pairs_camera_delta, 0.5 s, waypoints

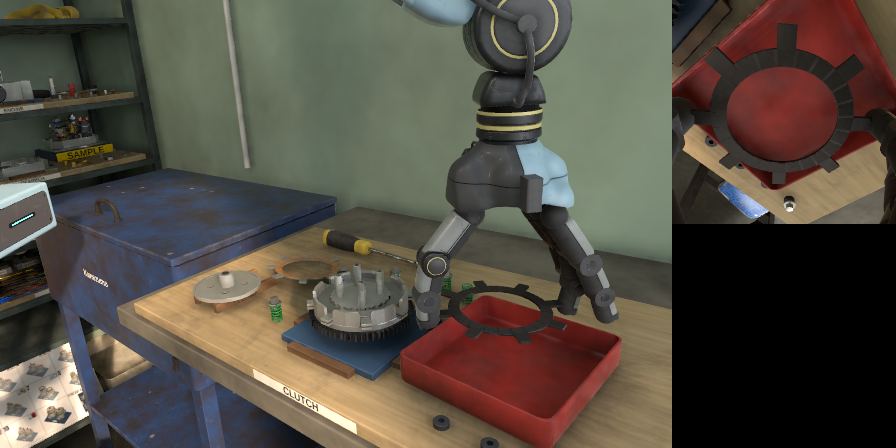R 177 84 554, 6 95 32, 100 -8 5, 130, tips 0 -79 176, 30 95 176, 0 74 179, -30 99 175. Camera 371, -7 -94 -32

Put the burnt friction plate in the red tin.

position x=+15 y=+12 z=-5 rotation rx=+0.1 ry=+4.2 rz=+1.1 grip=-15 thumb thumb_x=+0 thumb_y=+17 thumb_z=+3 index index_x=+0 index_y=+0 index_z=+0 middle middle_x=+0 middle_y=-25 middle_z=+2 ring ring_x=+0 ring_y=+0 ring_z=+0
